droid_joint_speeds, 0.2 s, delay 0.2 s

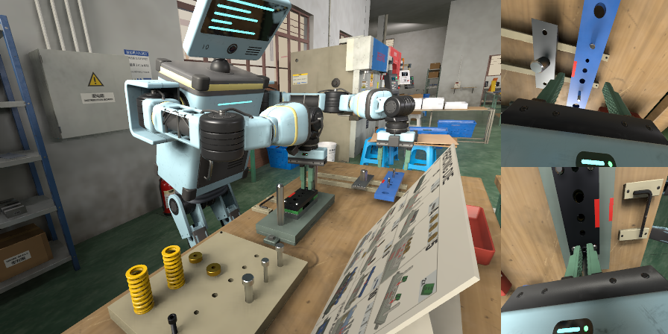R joints 101 11 -88 99 82 -92 -14, 414 22 85, 0 0 -100, -98 -22 0, 10. L joints 105 44 -87 74 86 -88 -55, 586 333 97, 0 0 -100, 100 9 0, 72. Torso joints 460. Base. Camera 784 -653 377, -64 71 -28, 75 66 -6

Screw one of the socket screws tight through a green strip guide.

[-0.12, -0.01, 0.14, 0.00, -0.10, -0.13, 2.19, 1.00, 0.00, 0.00, 0.00, 0.00, 0.00, 0.00, 0.00, 0.35, 0.000, 0.000, 0.000, 0.00]
